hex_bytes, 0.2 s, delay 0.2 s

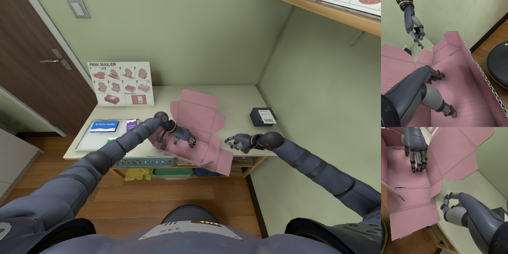R 234 601 318, -7 99 -11, -40 7 91, 0, tips 34 79 95, 29 110 122, 5 40 64, -10 38 59, -22 37 55. L -38 654 382, 2 100 1, -99 1 16, 89, tips 13 7 125, 21 -98 127, 4 -97 124, -12 -102 121, -28 -100 105. Base. Head 0 52. Camera 1450, 0 79 62, 100 0 0

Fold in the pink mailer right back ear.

8AF84A82184981888FFFF800800800800800800800800800800800800800800800800800800800800800077800800800800800800800800800800800800800800800800800800800800
